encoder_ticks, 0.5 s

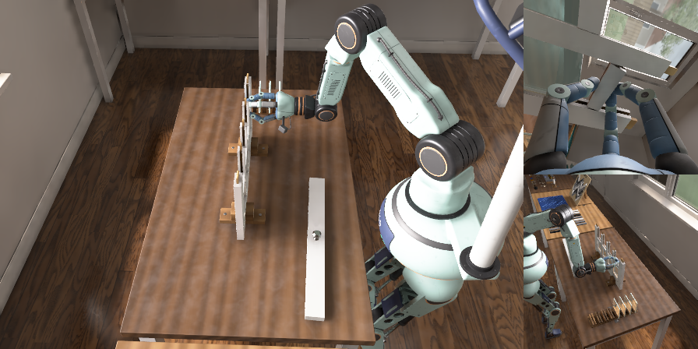R joints 52 52 112 -51 -85 25, 496 -361 199, 100 -2 -2, 1 -22 98, 13, tips 0 -27 147, 7 5 146, -7 5 147. Torso joints 303. Base. Camera 414 805 1097, 2 -69 -72, -100 -3 0
2644,2637,3325,1464,1082,2333,13,0,-27,147,7,5,146,-7,5,147,303,0,0,2048

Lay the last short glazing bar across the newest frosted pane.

2640,2639,3331,1471,1076,2192,0,0,-10,141,4,-6,142,-3,-7,142,303,0,0,2048
